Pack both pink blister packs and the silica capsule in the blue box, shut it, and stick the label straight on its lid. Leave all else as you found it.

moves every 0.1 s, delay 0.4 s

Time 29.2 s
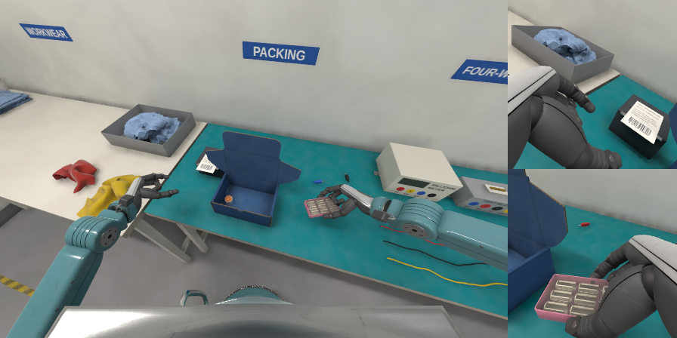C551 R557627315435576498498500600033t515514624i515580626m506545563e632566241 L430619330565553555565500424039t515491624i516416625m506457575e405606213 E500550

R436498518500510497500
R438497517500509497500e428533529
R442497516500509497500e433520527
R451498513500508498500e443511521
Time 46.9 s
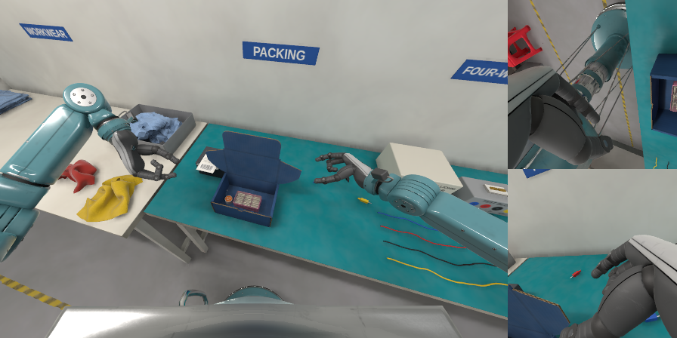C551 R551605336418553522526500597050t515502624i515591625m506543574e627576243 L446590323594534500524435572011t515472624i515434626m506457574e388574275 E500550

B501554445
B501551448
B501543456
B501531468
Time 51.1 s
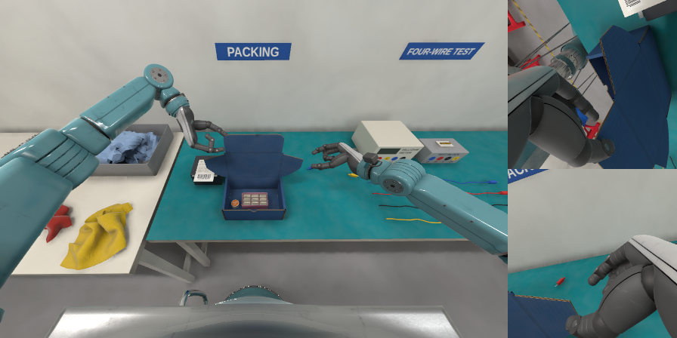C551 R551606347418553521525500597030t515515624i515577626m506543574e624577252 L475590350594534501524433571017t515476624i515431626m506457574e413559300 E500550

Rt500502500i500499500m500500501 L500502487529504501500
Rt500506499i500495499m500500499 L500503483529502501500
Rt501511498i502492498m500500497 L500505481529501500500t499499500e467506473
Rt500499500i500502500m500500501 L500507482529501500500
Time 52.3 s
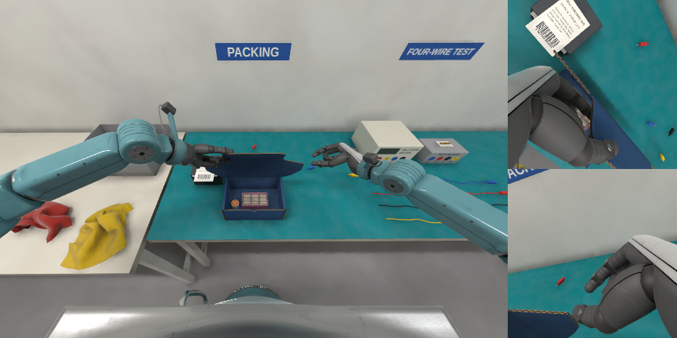C551 R551606347418553521525500597010t515528624i515565625m507543574e624577253 L480594337594524526532412464020t518479625i515431625m506457574e384568275 E500550

L500516498530499501500e524551449
L499516499530498500500
L499517501530498500500t495497499
L500517502530499500500t495497498i500503499
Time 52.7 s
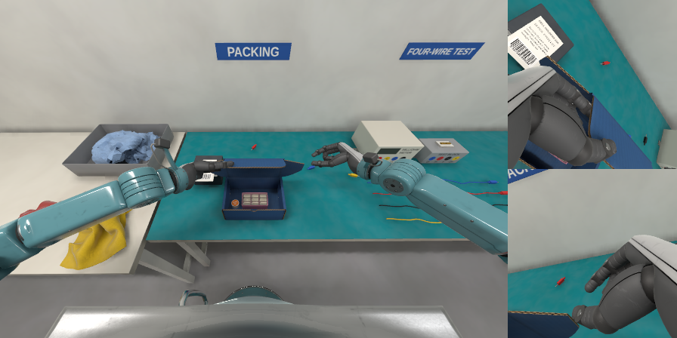C551 R551605347418553521525500597011t515528624i515565625m507543575e624577253 L480598333594511532531435431018t516476625i515430625m506457574e384583260 E500550

L500517503530499500500
L499516503529499500500
L499514504524499500500t496498499i501504500
L500510504517499500500t500496499i502505499m500500499
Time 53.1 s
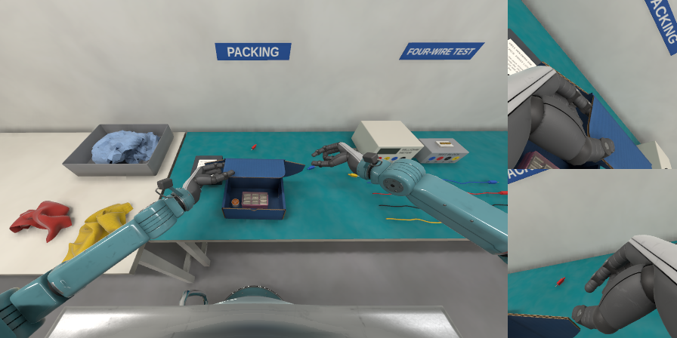C551 R551605347418553521525500597011t515528624i515565625m507543575e624577253 L480602332594498534532466412017t515475625i515429626m506457574e395601241 E500550

L500504502506499500500t502490498i502510498m500500497
L499497501494500500500t502484496i502515496
L499491501482500500500m500500497
L500487500474500500500t499490498i501510498m500500497
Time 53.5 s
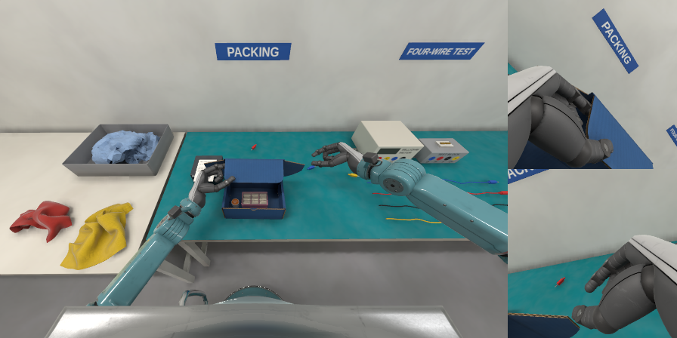C551 R551605347418553521525500597011t515528624i515565625m507543575e624577253 L480608333594484531532509406016t514475624i515430625m506457574e418614230 E500550

L499487499471499499500t498498500i501505499m500500497
L499488500471500499500t498501501i501502500m500500497e450466535
L500489502471500499500t498503500i501500500m500500497
L500490503471500499500t498504500i500499500m500500497e475472536
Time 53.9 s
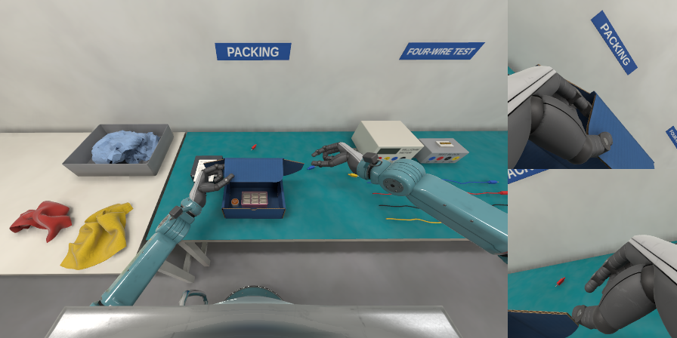C551 R551605347418553521525500597011t515528624i515565625m507543575e624577253 L480608334594484531532507406007t517468623i516436624m506457572e414612231 E500550

L499491504471499498500t497504501i499498501m500499498e484476534
L500491505470500498500t497504501i499498501m500500501e490477534
L499491505470500497500t498503501i500498501m500500503e494476533
L497491505471500497500t499504500i500497500m500502505e496477530
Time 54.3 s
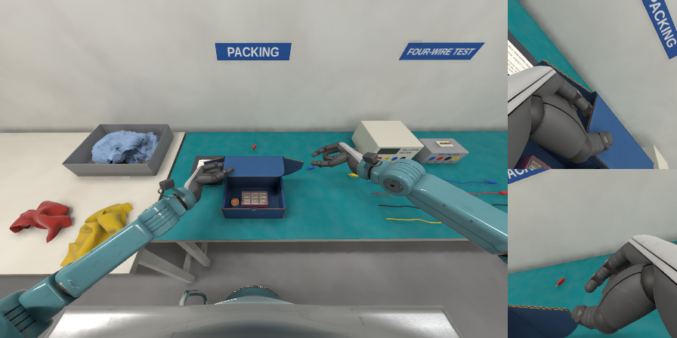C551 R551606347418553521525500597011t515528624i515565625m507543575e624577253 L480602334593498536532463413006t518468623i516436624m507457568e393599244 E500550

L491493505474500498500t499504500i500497500m500502505e494478523
L484494505479501499500m500501504
L477497505490502503500
L474500506500505506500
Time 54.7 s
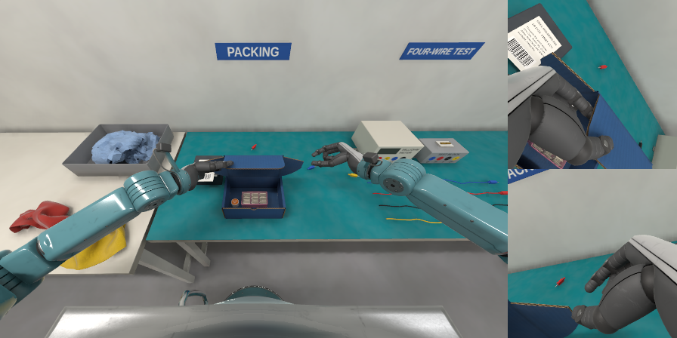C551 R551605347418553521525500597011t515528624i515565625m507543575e624577252 L480599336593510535531428437012t516472624i515434625m507456567e388589258 E500550

L476503507511508510500m500499501
L479505508518510513500
L481507507522510515500m500499501
L481507507523510515500m500499501
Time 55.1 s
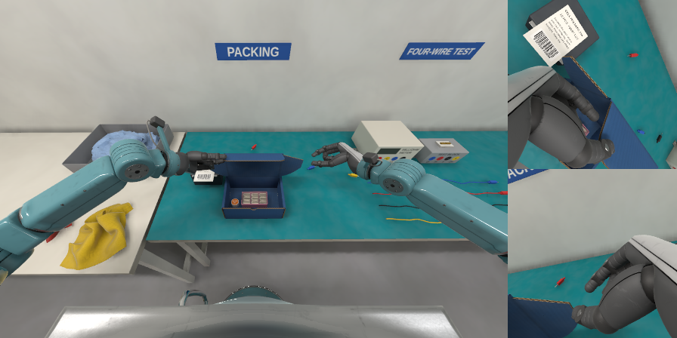C551 R551606347418553521525500597011t515528624i515565625m507543575e624577252 L474597338594519530530413460016t515476624i515431625m507458572e385580265 E500550

L482507507523511515500
L482507507523511514500
L482507507523511514500
L483507506523511515500
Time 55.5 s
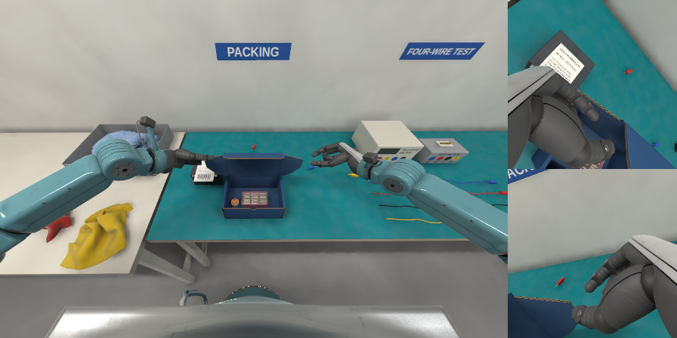C551 R551606347418553521525500597011t515528624i515565625m507543575e624577252 L464599341593530523538431438017t515476624i515431625m507457573e380576261 E500550

L484505506521510514500
L486505505518508512500
L490504504514506509500
L493503502509504506500
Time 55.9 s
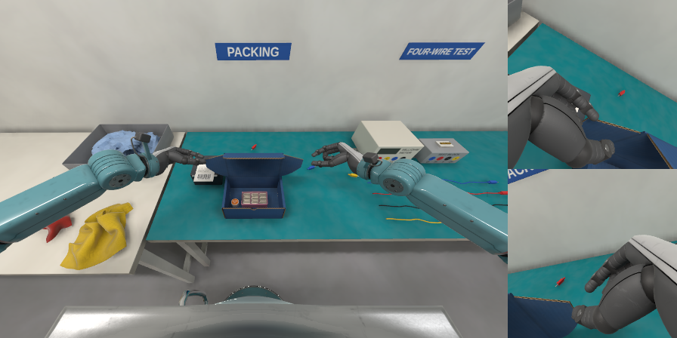C551 R551605347418553521525500597011t515528624i515565625m507543575e624577253 L456603343588542520537465414017t515476624i515431625m507457574e376573256 E500550

L496502501504502503500
L499501501501501500500
hold
hold
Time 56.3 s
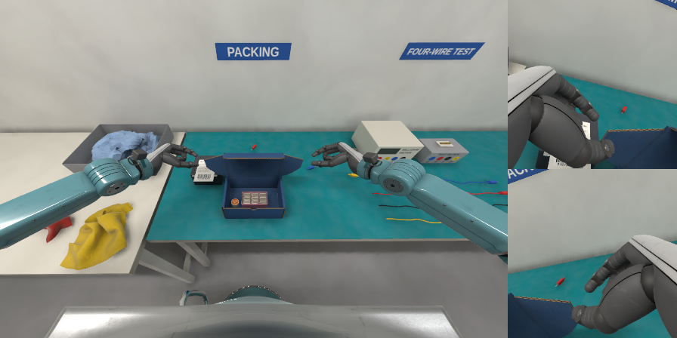C551 R551605347418553521525500597011t515528624i515565625m507543575e624577253 L450605346582552523529496404017t515476624i515431625m507457574e375572253 E500550

hold
R495503501 L504502501t500496500i500504500
R490506502 L509506503
R485510504 L514510505
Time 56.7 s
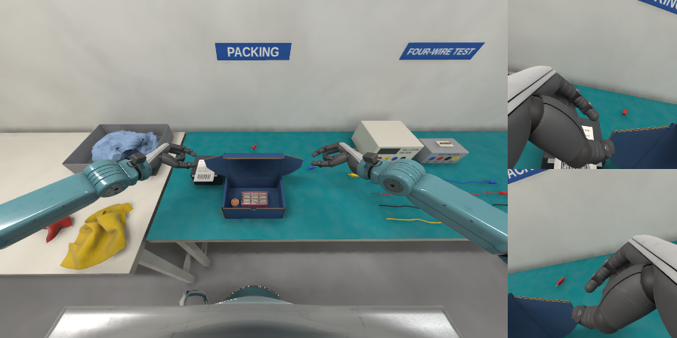C551 R551605347418553521525500597011t515528624i515565625m507543575e624577252 L449606346582553523527500404017t515476624i515431625m507457574e374571253 E500550

R482512505 L518511506t500497500i500504499e511515509
R482512505 L518512506t500500501i500501500
R484511504 L516511505t500497499i500504499
R487508503 L512508503t501490497i501511497m500500497
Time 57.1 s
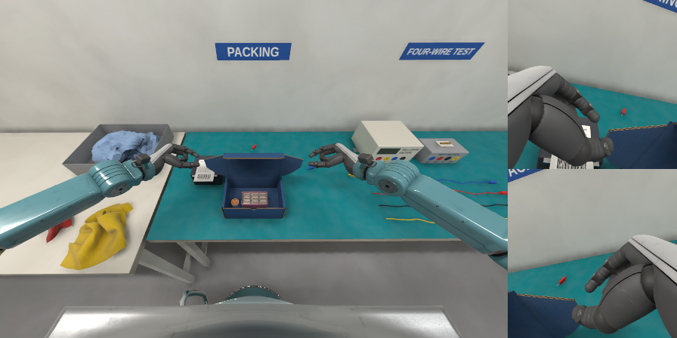C551 R549607348418553521525500597011t515528624i515565625m507543575e622580253 L451607347582553523527500404013t515474624i515433625m507457574e376573254 E500550

R492505502 L508505502t500500501i500499500m499500500
R497502501 Lt500503501
R499501500 Lm500500502
Lm500500501
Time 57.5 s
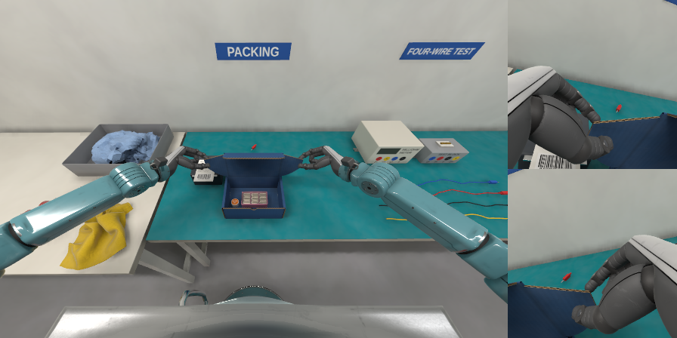C551 R541611349418553521525500597011t515528624i515565625m507543575e616587256 L458611349582553522527500404010t515472624i515436625m507457574e381580258 E500550

hold
hold
Rt500505500i500496500 Lt500495500i500503500
hold
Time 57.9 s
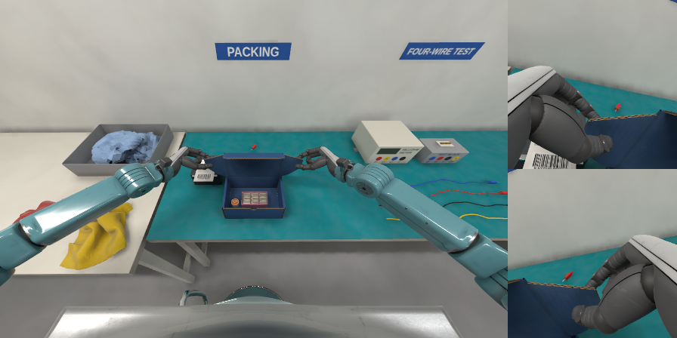C551 R539613350418553521525500597011t515528624i515565625m507543575e614589256 L460613349582553523527500404010t515471624i516436625m506457574e382582258 E500550

Ri500496500 Lt500495500
Rt500504500i500495500 Lt500496500i500503500
Lt500496500i500503500
Rt500503500i500495500 Lt500496500i500503500
Rt500503500i501495500 Lt500496500i500504500
Rt500503500i501495500 Lt499496500
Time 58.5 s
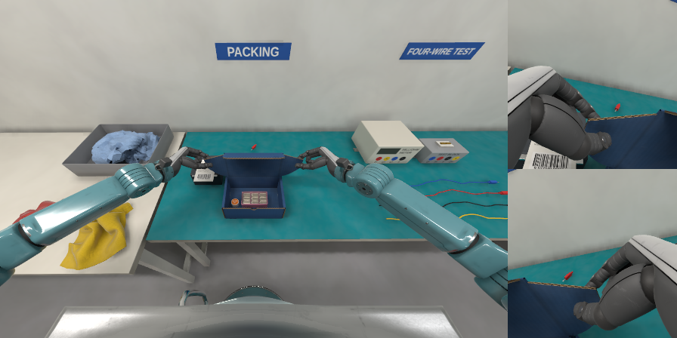C551 R539613350418553521525500597004t515533624i515561625m507543575e614589256 L460613349582553523527500404004t515467624i516438625m506457574e382582258 E500550

Rt500504500i501495500 Lt499496500i500504500
Rt500504500i500495499 Lt500496500i501504500
Rt500504500i500499499 Li500504500
Rt500502499i500496498m500500499 Li500501499
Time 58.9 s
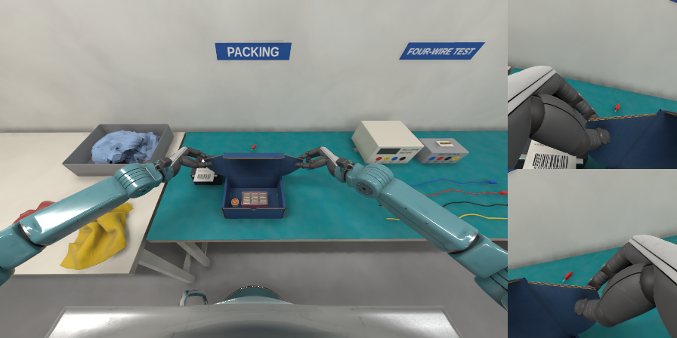C551 R539613350418553521525500597000t515536624i516556626m507543575e614589256 L460613349582553523527500404000t516462624i516442625m506457574e382582258 E500550

Rt501504498i501493498m500500497 Lt501494498i501504498m500500498
Lm500500497
R500500498500501500500m500500497 L501500498500499500500t500494498i501505499m500500497
R499500494500503500500i501495498m500500497 L501500495500498500500m500500497
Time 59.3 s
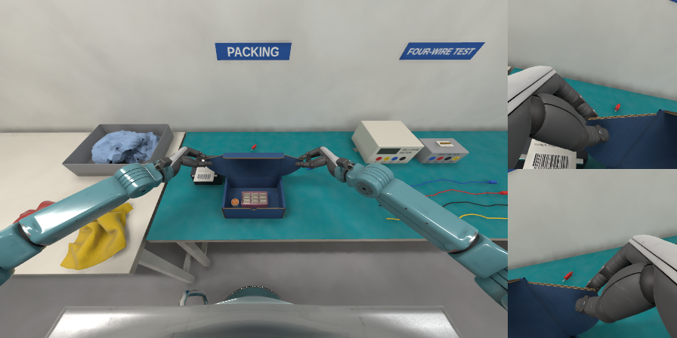C551 R539613350418553521525500597000t515538625i516553626m507543575e614589256 L460613349582553523527500404000t515460625i516444626m506457574e382582258 E500550

R497500490500506500500t500505499m500500497 L503501490500495500500m500500497
R494501486500509500500m500500497 L505501485500491500500m500500497
R492501483500513500500 L508502482500487500500
R490501482500516500500t502503499i501494498m500501498 L510501482500484500500m500500497
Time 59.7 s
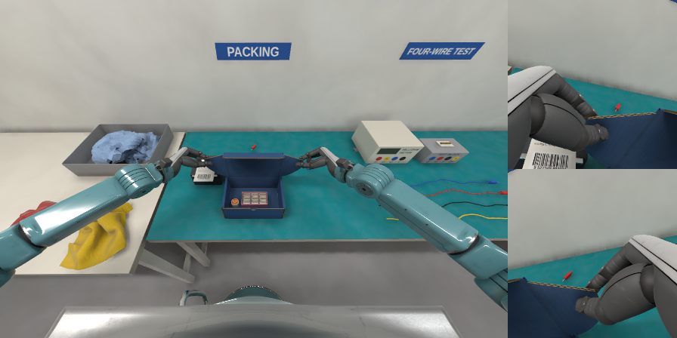C551 R539613349418553522526500597000t515538624i517552626m507543571e614589256 L460613349582553523528500404000t515459624i517444625m506456571e382582258 E500550

R489501483500518501500 L512501483500482500500
R487501485500519501500 L514501485501481500500t503497499
R485501487500519500500e449528478 L515501487501481500500
R483501488500519500500e446523481 L517500488500481499500e546530487
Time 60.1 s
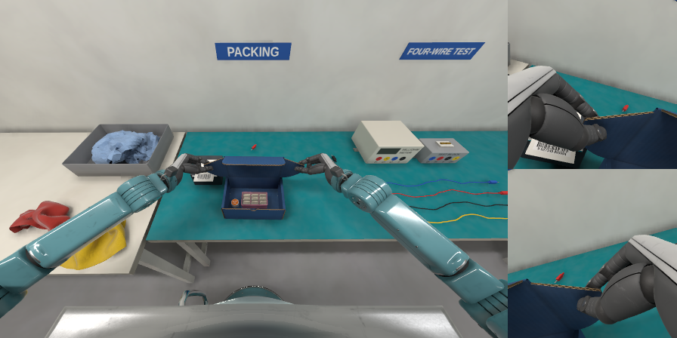C551 R538613344423554534540500592000t514540624i516553626m507543568e609598248 L462613343577553535542500409000t514457624i516444626m506456568e386590251 E500550

R479502489500518500500e445518485 L521501489500481499500t502499500e550527491
R476503491500518500500t501501500e448513491 L523502490500482500500t501499500i501508497
R476503493500518500500t500501500e456508498 L523503493500483500500
R478503495500516500500e465505504 L522503495499484500500t499497499e547513499
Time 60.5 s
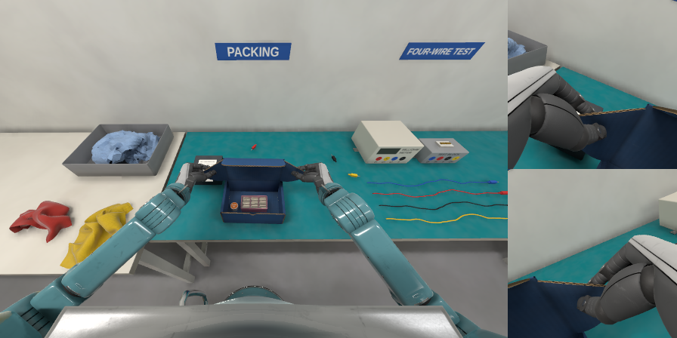C551 R534613339435553554564500577000t515541623i516555626m507544566e591611237 L465613338564553555565501424000t515456623i516442626m506456566e400605242 E500550

R481502497500512500500t499504499m500500499e474502507 L519502496499487500500e534507505
R484502498499508501500e483501508 L515502497500491500500e520503507
R488502499499504501500e490500507 L510502499500496499500e511501506
L507502500e504500503
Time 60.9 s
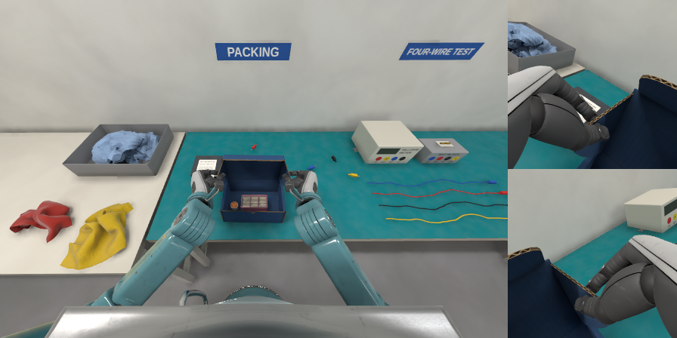C551 R527614336452553570582499557000t516538624i516554626m507544567e570616232 L473614335548553570583500444000t517458624i516443626m506456566e421614239 E500550

R494502501500499500500
hold
Rt498504499i502489497
L504502500
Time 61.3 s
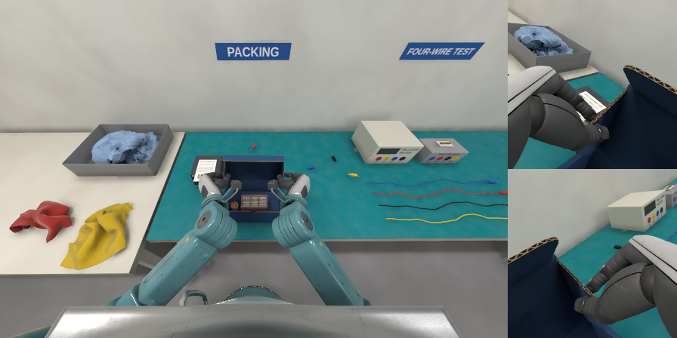C551 R524614335460553575588500547000t516538624i516557626m507544566e563617234 L476614334538553576589501455000t517459624i516440626m506456566e431616241 E500550

R495504499e505500501 L504504498t498497499i502511497e496500501
R496506496e511500501 L503506494e493499500
R497510491e517499500 L502510490e491499495
R497515488e520498498 L502515487e491500489
R498520486e517499492 L501520485e491500485
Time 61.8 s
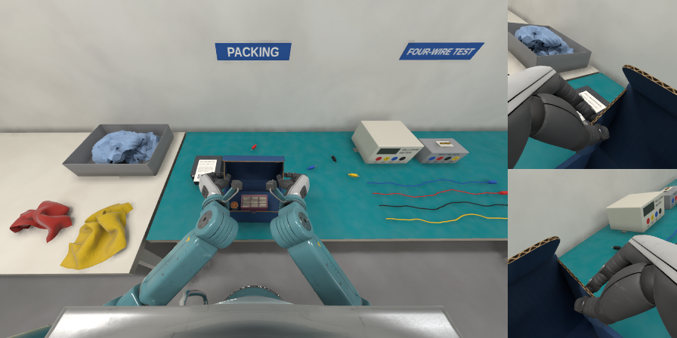C551 R523614335461553576589499546000t516537625i516557627m507544566e562617235 L477614334538553576589500455000t517459624i515440626m506456566e431616241 E500550

R499522486e513499487 L499522485499501500500e491500484
R500522487 L498522487
R501520490 L498520489
R501516493 L499517493
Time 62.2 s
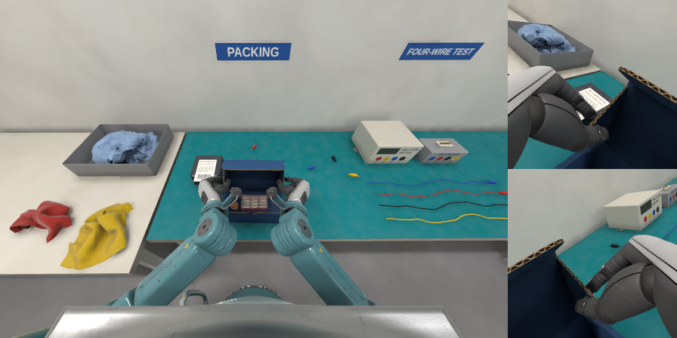C551 R523617331461552576589499546000t515537625i516557627m507544566e568617234 L476617331538552576589500455000t515459624i516441626m506456566e428616239 E500550

R500511496 L499512496
R500507498
L501504499
hold
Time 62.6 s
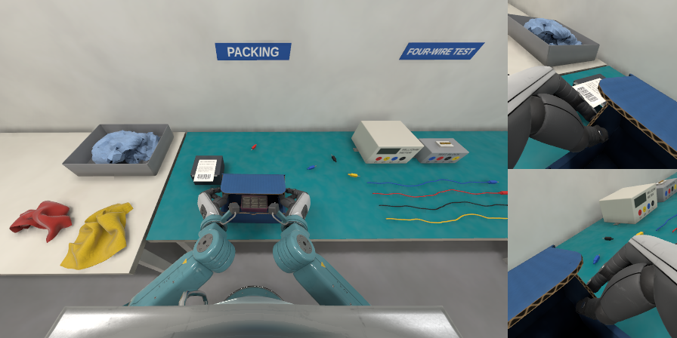C551 R525624325461552576588499547000t514537624i516555627m507544566e572616229 L475625325538553576589500455000t515460624i516442626m506456566e424615232 E500550

hold
Lt500497499i500504499
L501502499t500501500i500501500
L501502498i500499500
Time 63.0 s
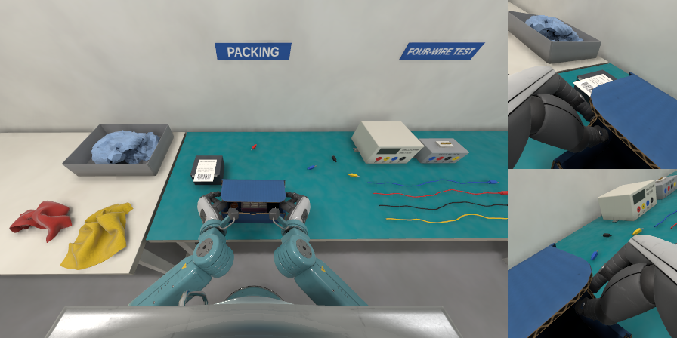C551 R525627324460552575588499547000t514536625i517555626m507544566e573616227 L475627324538552576589500455000t515460625i517443626m506456566e424615231 E500550

L501502498t500502500i500499500
L501501498t500502500i500498500
L500501497500501500500t500503500i500498500
L500502492500503500500t500510500i499492499m500500502
Rt501506498i501492497 L499502486500507500500t500514500i499485499m500502504
L498502481500512500500t500518500i499483499m500502504e469490491
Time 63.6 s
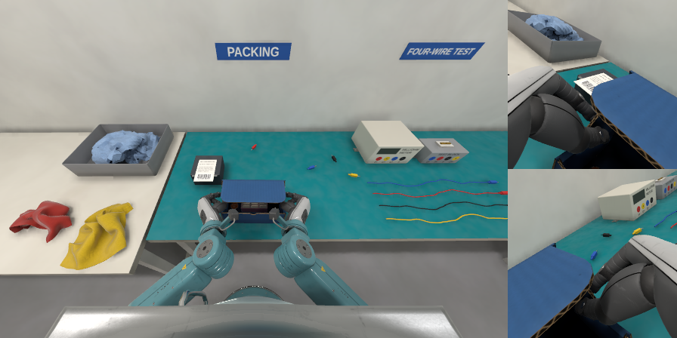C551 R525627324460553575588499547000t514536625i517555626m507544566e573616227 L475628323539553576589500454000t515462625i516441626m506456566e424615230 E500550

L495502480500516500500t500518500i499483500m500501504
L490501485500516500500t500519499i500484500m500499504
L485499492500513500500t500516499i500486500
L483496498500509500500i500492500m500499502
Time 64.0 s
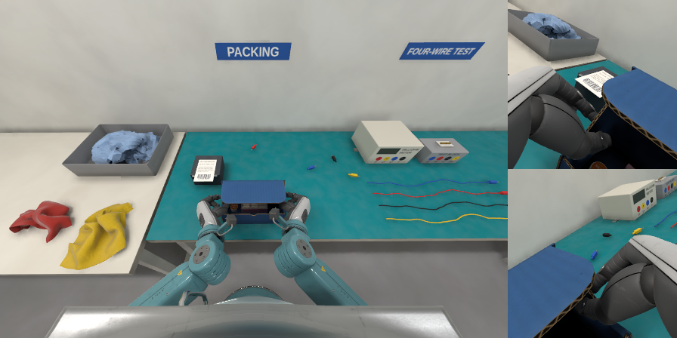C551 R525627324460553575588499547000t515536625i517554626m507544566e573616227 L475628321541553574588500452006t515467625i516437626m506456567e420614228 E500550

L482492501500507499500t500505500m500499501
L481484505500510498500
L482475509500514497500e456463519
L490464515499519495500e455455530
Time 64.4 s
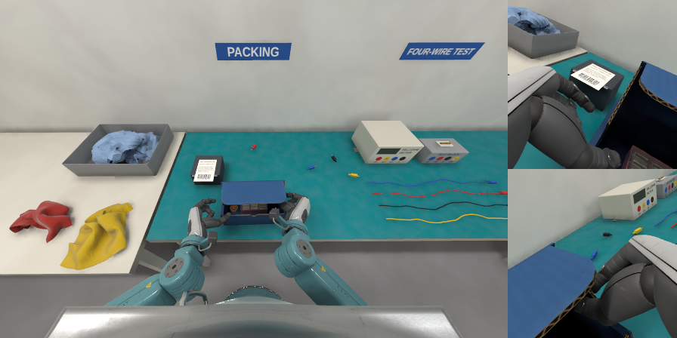C551 R525627324460553575588500547000t515537624i517554626m507544566e573616227 L472629313556553564575500434037t515489625i515415625m506458572e403607226 E500550

L501457518499524494500e461452536
L510459520499526493500
L515467520498526492500
L519482518498523492500
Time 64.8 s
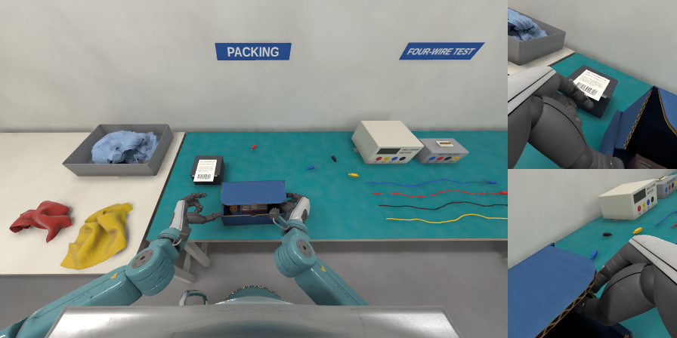C551 R525627324460553575588500547000t516537624i517553626m507544566e573616227 L464622314567551553563498422048t515497624i515410625m506456574e388596229 E500550

L522498514499518493500
L523511507499511495500
L520516502498506498500
L512514498498503500500
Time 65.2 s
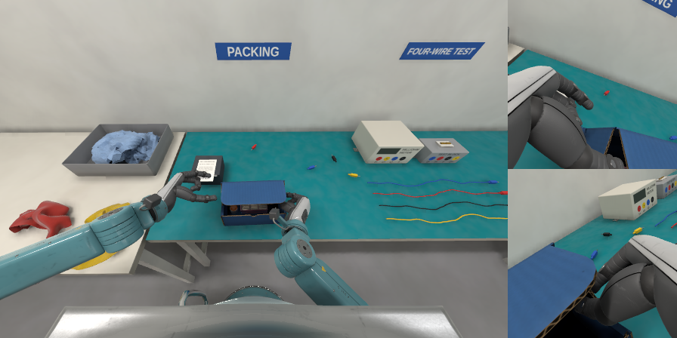C551 R525627324460553575588500547000t516537624i517553626m507544566e573616227 L468605321586544524530492405048t515497624i515410625m506456574e375578245 E500550

L504510498498501500500
L501506498
hold
Lt499501500
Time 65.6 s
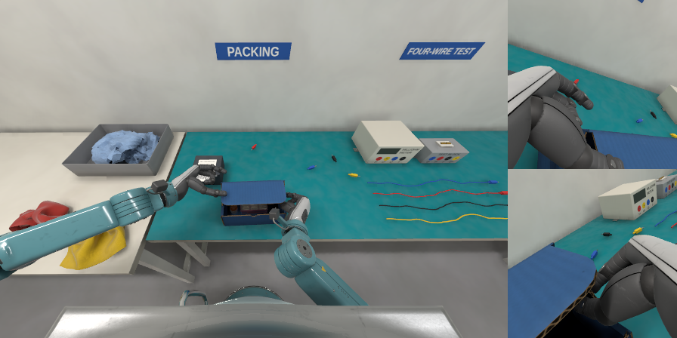C551 R525627324460553575588500547000t516537624i517553626m507544566e573616227 L477607324592538506511489401048t515497624i515410625m506456574e378578254 E500550

hold
hold
R500500499t499503499i500497499 Lt498501500
Rt500501500i500499500
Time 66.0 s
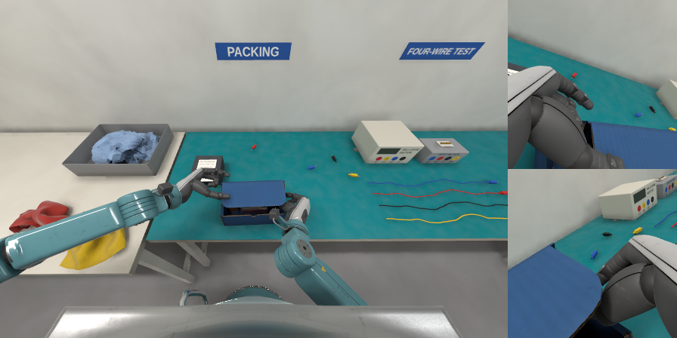C551 R525627324460553575588500547000t515537624i517553626m507544566e573616227 L479609323592538505510487401048t516496624i515410625m506456574e379579254 E500550

R500501498t500499500i500501500
Rt500498500i500501500 Lt498500500
R500500498t500497500i500502500
R500500497t500497500i500503500
R500500492500497500500t500492500i499510499m500500502
R501501485500493500500t500494500m500501504 Lt498500500
R504502480500488500500t500496500
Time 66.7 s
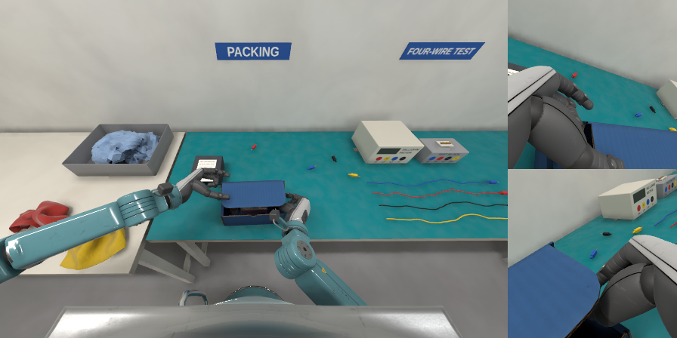C551 R525627323460553575588500548000t516535624i516555626m507544566e573616226 L479609323592538505510487401049t516497624i515410625m506456574e379579254 E500550

R506502479500484500500m500499505e544485490
R510500485500484501500e547482497 L500503499501499500500
R515499492500487501500m500499504e543480501 L500506499501498500500
R517496498500490500500 L499510498501498500500
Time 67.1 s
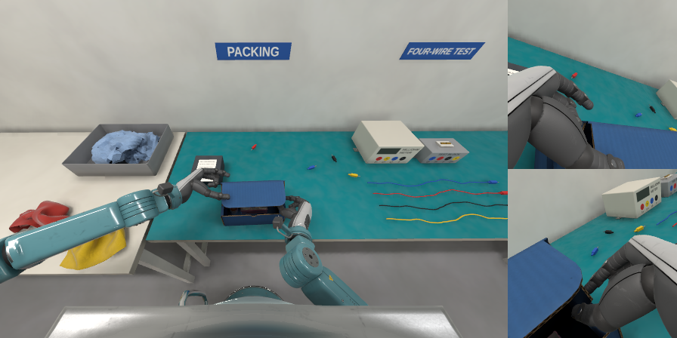C551 R525628319455553572584500554010t515529624i516564625m507545568e577615224 L479609323592538505510487401049t515497625i515410625m506456574e379579254 E500550

R519492502500492499500 L499513497502497500500t498500499
R522483509498490497500 L499517497503497501500
R522472514497487495500 L499519499505497501500
R517463519495485493500e543462542 L500519502506498500500
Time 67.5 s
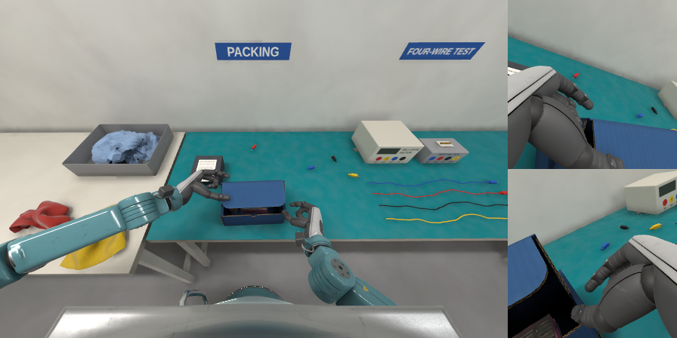C551 R528628313442553562573500569011t515528624i515565625m507543573e595608221 L478611323592538506512487402048t515497625i515410625m506456574e379581253 E500550

R509461521494485492500e534462547 L499519504506499500500t497499500
R503467517495488493500e521471539 L499516505505499501500
R500477511496492495500 L499513505504499501500t496498500
R500489506 L500508504t496497500
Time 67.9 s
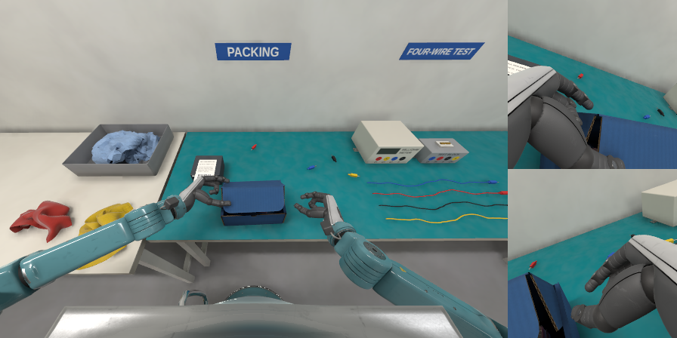C551 R538619316434558549559499581011t515528624i515566625m507544574e611597228 L478618322592538512516493402050t516498624i515410625m506456574e382587247 E500550

R500496502499499499500 L500506504502500500500t496496500
hold
Lt496495501
hold
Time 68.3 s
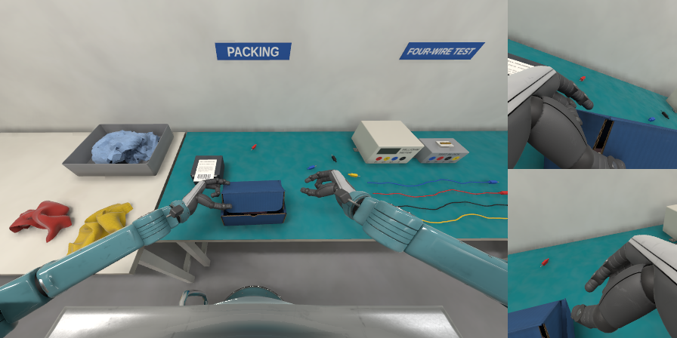C551 R539607322434567534546500589011t515528624i515566625m507544574e621585245 L478624324592537515517499401051t516499624i515410625m506456574e387593244 E500550

Lt496494501
hold
Lt496494500
hold
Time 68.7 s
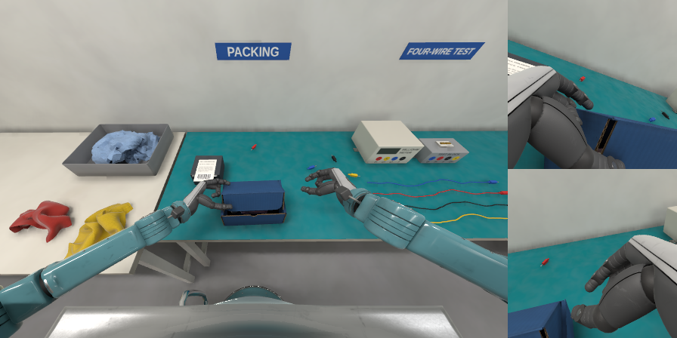C551 R539606322434567534546500589011t515528624i515566625m507544574e621584246 L478625324592537515517500401051t515499624i515410625m506456574e388594243 E500550

R498501501 Lt497494500
R490501501 L500501501501500501500
R480501502 L500503501503500501500t498495500
R467502503 L500505500506500500500t499495500
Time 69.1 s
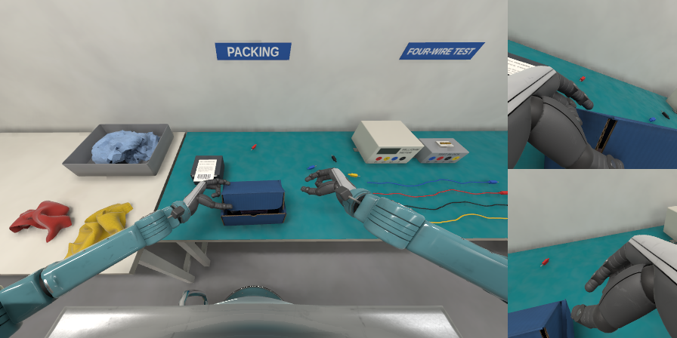C551 R539606322434567534546500589011t515528624i515566625m507544574e621584246 L478625324592537515517500401049t514497624i515410625m506456574e388594243 E500550

R457504503 L500506499507500500500
R455507503e457530519 L500507498508500500500t499496500
R459511502 L499508498509500501500t499497500i500501500
R469515501 L499507498507499501500
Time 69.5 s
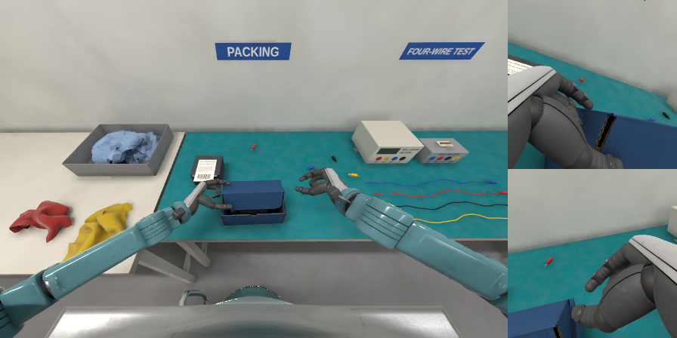C551 R535607323434567534546500589011t515528624i515566625m507544574e617589248 L478625324591537516517501401048t514496624i515409625m506456574e388595243 E500550

R478518500 L500505499504499500500t499498500i499502500
R484518500 L500503500502500500500
R487516500 Lt500498500
R491513499 Lt500498500i499503500
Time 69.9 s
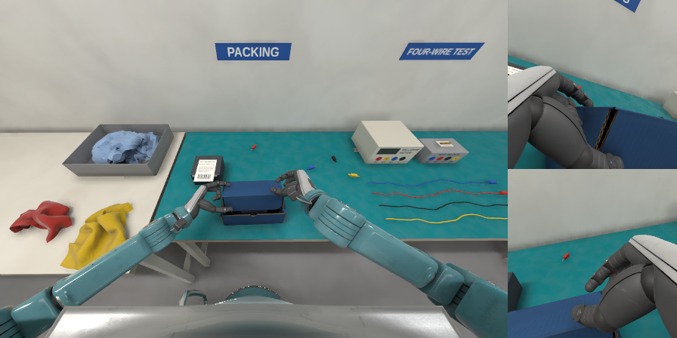C551 R515611324434567534546500589011t515528624i515566625m507544574e600602255 L478628323591535520516514402048t515495624i516409625m506456574e393600236 E500550

R494510499 Lt501498500i499503500
Rt498498500 Lt502497500
Rt497497500 Li499502500
Rt496496501 Lt503496501
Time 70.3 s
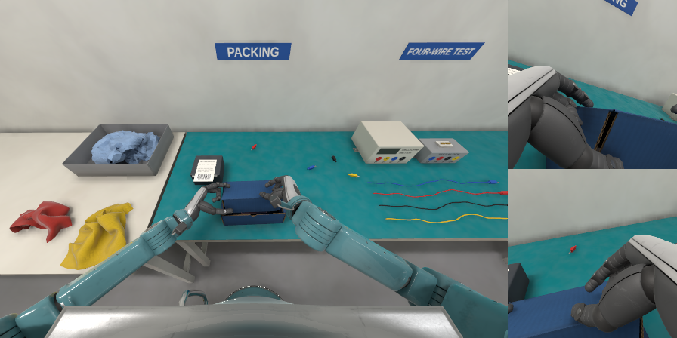C551 R509617324434567534546500589010t517530624i515566625m507544574e592606254 L478629323591535521516517403049t514497624i516409625m506456574e395602234 E500550

hold
Rt495495501 Lt503495501
Rt495495501 Lt503496501i500499501
Rt495494501 L500497498t503499501i500496501
Rt495494501 L500494495i500495500
